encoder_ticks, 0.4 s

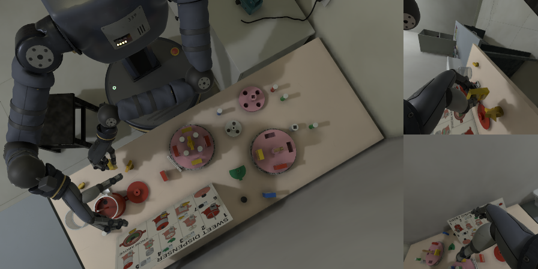R joints 38 47 3 124 65 -90 88, 518 -247 411, 30 79 -54, 87 -45 -18, 96, tips 15 -12 123, 21 106 124, 4 106 125, -13 107 122, -28 104 102. L joints 49 -15 -91 88 11 -62 1, 363 -299 88, 61 -5 -79, 7 100 0, 11, tips 15 -34 124, 23 -60 125, 6 -60 125, -10 -41 58, -22 -40 53. Torso joints 634. Camera 571 -38 1201, -11 7 -99, 53 85 0
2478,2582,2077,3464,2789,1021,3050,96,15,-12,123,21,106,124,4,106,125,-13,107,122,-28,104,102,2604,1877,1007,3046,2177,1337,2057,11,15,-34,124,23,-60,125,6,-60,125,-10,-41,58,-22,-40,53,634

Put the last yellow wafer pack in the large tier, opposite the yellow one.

2479,2582,2075,3465,2788,1020,3051,96,15,-12,123,21,106,124,4,106,125,-13,107,122,-28,104,102,2623,1915,1025,3130,2200,1293,2049,0,16,-44,121,23,-54,123,6,-54,123,-11,-43,56,-22,-42,51,634
